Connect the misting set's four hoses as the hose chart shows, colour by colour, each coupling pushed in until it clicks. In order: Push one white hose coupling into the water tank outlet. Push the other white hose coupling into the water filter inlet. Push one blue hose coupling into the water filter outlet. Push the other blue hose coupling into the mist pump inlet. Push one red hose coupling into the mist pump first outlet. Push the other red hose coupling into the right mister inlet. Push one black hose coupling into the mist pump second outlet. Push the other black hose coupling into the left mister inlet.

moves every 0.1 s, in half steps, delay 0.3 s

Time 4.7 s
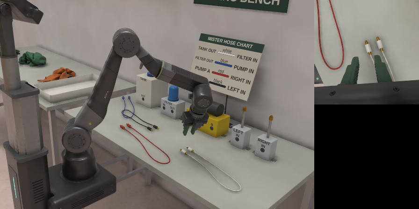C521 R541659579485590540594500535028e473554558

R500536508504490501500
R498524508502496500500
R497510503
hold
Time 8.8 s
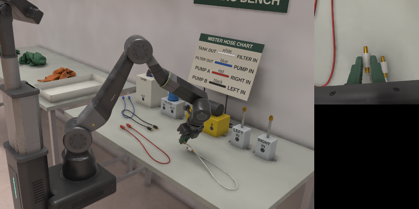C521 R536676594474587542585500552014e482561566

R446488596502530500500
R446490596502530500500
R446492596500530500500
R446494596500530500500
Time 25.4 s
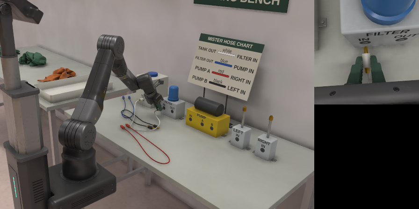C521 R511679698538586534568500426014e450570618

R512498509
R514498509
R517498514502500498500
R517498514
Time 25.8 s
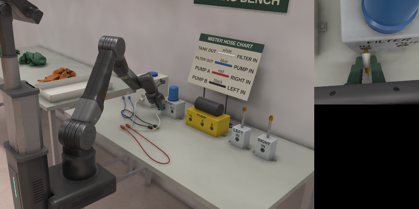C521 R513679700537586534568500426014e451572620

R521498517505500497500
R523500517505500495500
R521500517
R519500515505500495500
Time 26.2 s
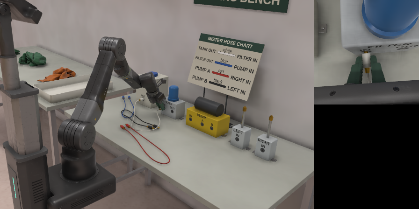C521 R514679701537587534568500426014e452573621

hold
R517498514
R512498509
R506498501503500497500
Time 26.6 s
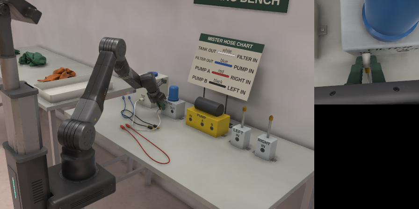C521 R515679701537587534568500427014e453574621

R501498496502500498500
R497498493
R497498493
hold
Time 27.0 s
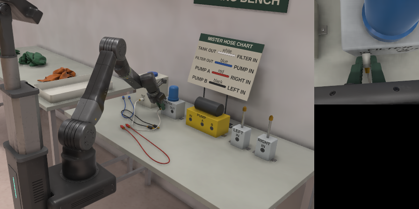C521 R515679701537586534568500427014e452573621

hold
R498496498
hold
hold
hold
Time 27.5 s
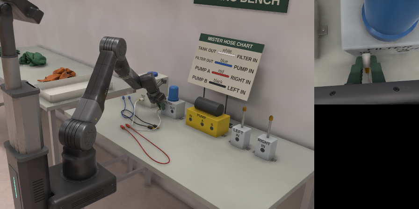C521 R515679701537586535568500427014e452573620

R499496496500500500523
hold
hold
hold
R498498498
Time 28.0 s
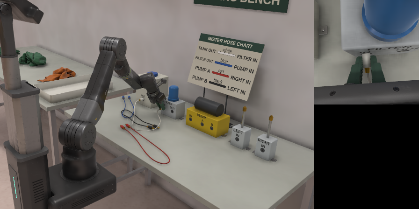C521 R515679701537586535568500427014e452573620

hold
R495494495
R488482489
R472466488
R449454491500496500500
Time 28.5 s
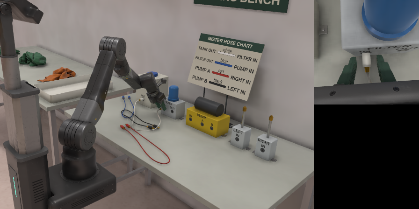C521 R515679701537586535568500427037e452573620

R425452504500492500500
R408466524498486500500
R402482544498482500500
R405492559500480502500
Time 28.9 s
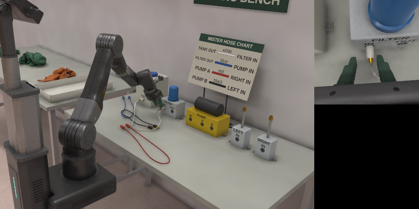C521 R510674700537586535568500427037e448568616

R409494568500478502500
R414496573500478500500
R419498578502480500500
R426498582502480500500
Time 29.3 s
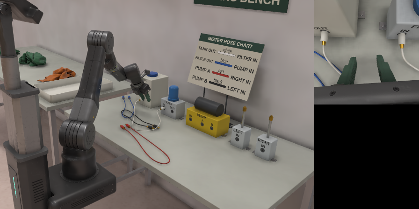C521 R488668709532586539577500437037e438566616

R431500587500480500500
R439500591500480502500
R447502597500480502500
R457508601500478500500
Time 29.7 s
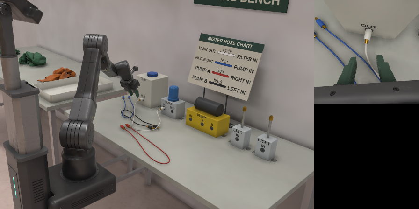C521 R470668726526586544586500450037e431572624

R469516593502480500500
R483522574502488500500
R495522550502494500500
R500520529
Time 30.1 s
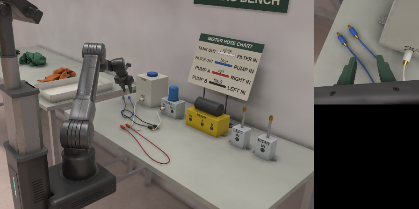C521 R459669745519587546592500462037e427586637

R503512513
R503506505
hold
hold
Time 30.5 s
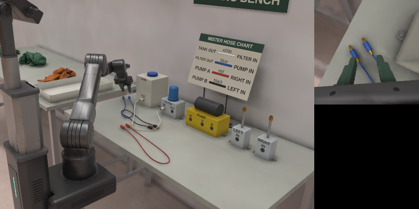C521 R456675761515587547595500470037e427599646

hold
hold
hold
R500496498
hold
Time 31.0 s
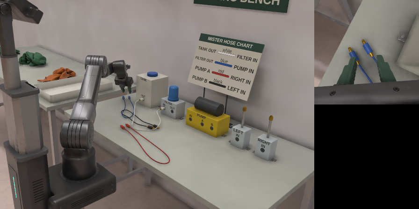C521 R457676762515587548595500470037e428601647

hold
R505514505
R509530514500502500500
R512542521
R511542523
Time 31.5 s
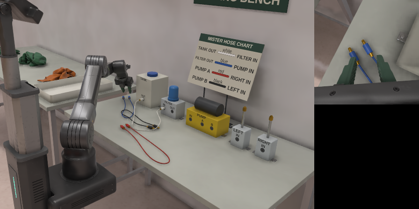C521 R457676762515587548595500470037e428601647

R508536518
R505526513
R503514507
R502506502500502498463
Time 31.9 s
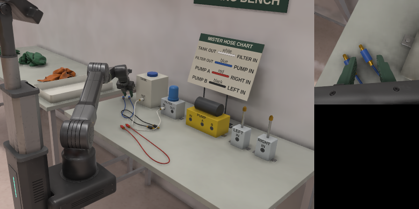C521 R459685767516587547595500469037e429611651

hold
hold
R500496498
hold
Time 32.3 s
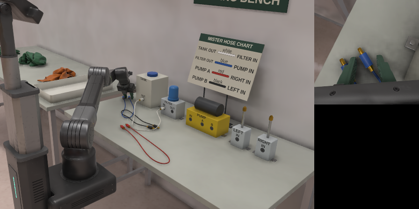C521 R460689769517587547595499468037e429617653

hold
hold
hold
hold
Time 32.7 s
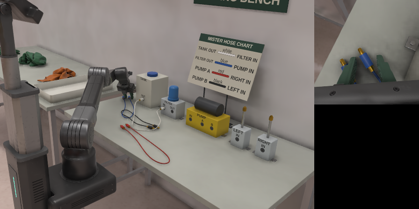C521 R460689769517587547595499468031e429618653

hold
R496484491
R489466483
R481444467
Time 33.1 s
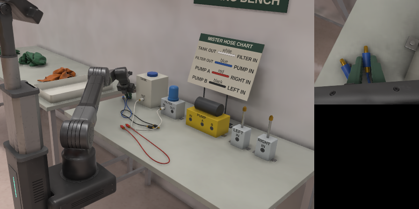C521 R460689769517587547595499468014e429617653

R479432448500504500500
R484430425500508500500
R496442409500512502500
R517460399500514502500
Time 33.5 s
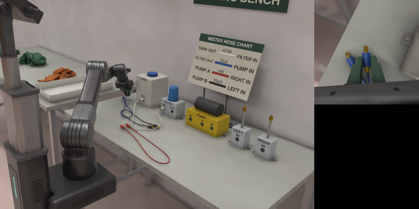C521 R458682766517587547595499468014e428609650

R536476395500514500500
R551488399500514500500
R559492403498514500500
R566496406498514500500
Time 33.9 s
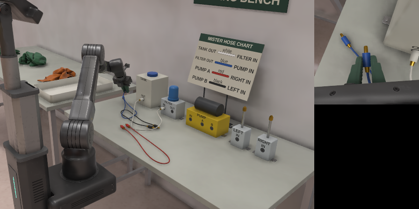C521 R457670747520586546592500460014e426585637

R568498407500516500500
R572498408500516500500
R572498410500514498500
R573502412500514498500
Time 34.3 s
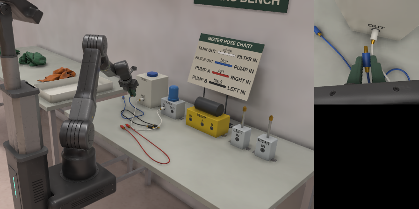C521 R471668724525586544586500450014e431571624

R573504412500514500500
R571506411500514500500
R569510411500514500500
R569518411498514500500
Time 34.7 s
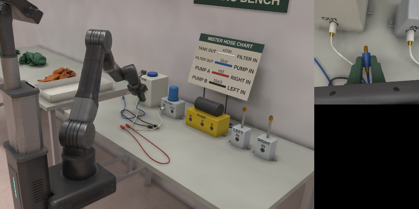C521 R487669704530586541580500440014e437564614

R572524418500514500500
R579532440500514498500
R583536467500512498500
R568528499
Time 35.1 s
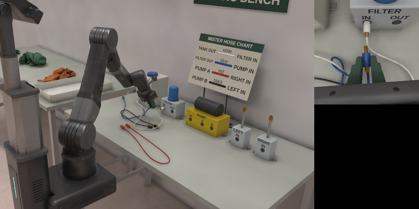C521 R503672685534586538574500432014e444560607

R547512521500502500500
R528502523
R517498514
hold
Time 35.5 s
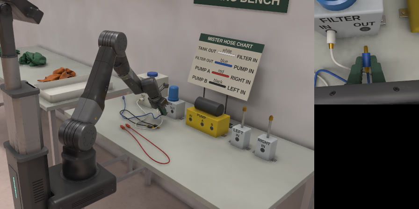C521 R517679680537586536569500428014e453564609

hold
hold
hold
hold
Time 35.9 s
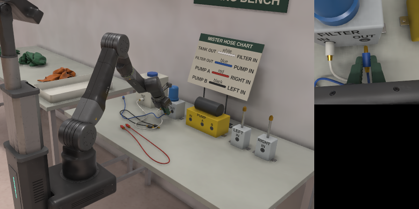C521 R522679684537586535569500427014e456567611

R498500500
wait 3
R503496503
R509496506
R510498508
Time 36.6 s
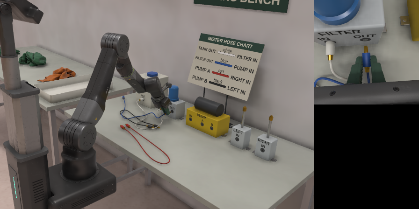C521 R522680684537586535569500428014e456567612

R510498508500502500500
R509498506
R511498507
R512500509
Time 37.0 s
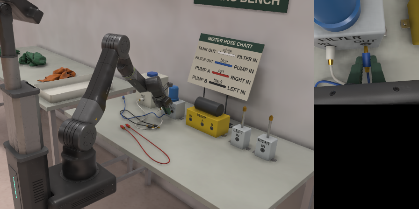C521 R524679686537586535569500427014e456568612

R514498511
R517498516503500497500
R519500517
R522500519505500495500
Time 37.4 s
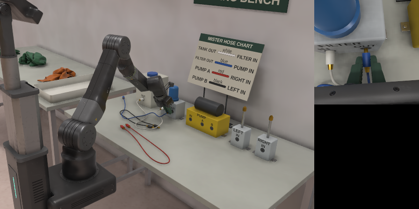C521 R525679687537586534568500427014e457569614

R524500522
R524500522
R524500522
R522500521
